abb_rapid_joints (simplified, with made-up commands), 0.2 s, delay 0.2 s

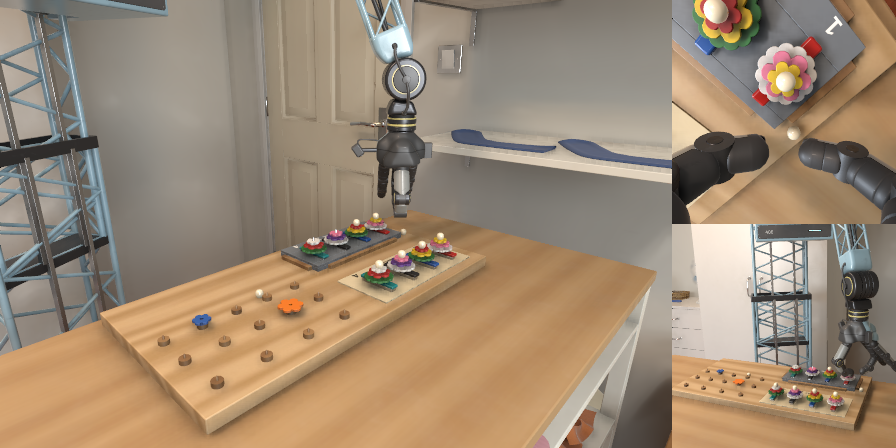R joints -14 75 1 83 -2 22 -88, 743 178 78, 0 0 -100, -25 97 0, 21, tips 0 -23 158, 30 123 159, 0 21 160, -30 125 157. Torso joints 881. Camera 895 -757 373, -28 90 -32, 95 30 -1
MoveAbsJ [-14.1,75.2,0.8,83.0,-2.4,21.9,-88.2], v10, fine, tool0;
g_MoveTo 21.0;
Set_thumb [0.0,-23.2,157.9];
Set_index [30.3,122.6,158.9];
Set_middle [0.0,21.0,160.4];
Set_ring [-30.3,124.8,156.9];
Set_torso [880.8];

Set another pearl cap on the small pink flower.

MoveAbsJ [-13.0,76.6,3.2,80.7,-7.4,22.7,-101.1], v50, fine, tool0;
g_MoveTo 21.2;
Set_thumb [0.0,-23.4,157.7];
Set_index [30.3,125.2,156.5];
Set_middle [0.0,20.3,160.4];
Set_ring [-30.3,124.8,157.2];
